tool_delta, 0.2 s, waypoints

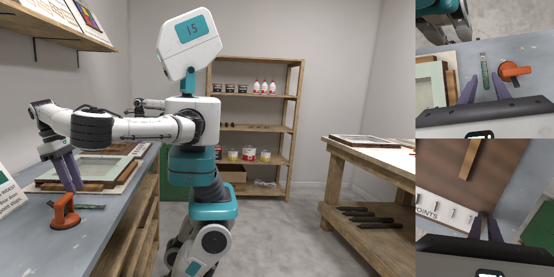R -449 388 1643, -1 100 1, -34 -1 94, 16. L -413 342 745, 29 96 1, 6 0 -100, 42. Base. Camera 412, 1 21 98, 100 -4 0

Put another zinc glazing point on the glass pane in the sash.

R500498499500500500501 L500500500 B500500500
